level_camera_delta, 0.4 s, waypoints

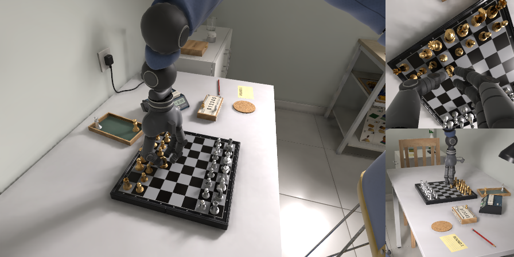R -64 470 458, 1 100 0, 76 0 65, 16, tips 0 -20 177, 15 18 178, -15 19 178. Camera 532, 2 62 79, 100 -4 0

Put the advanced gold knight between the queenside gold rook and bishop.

R500505499500500500501t500500500i500500500m500500500
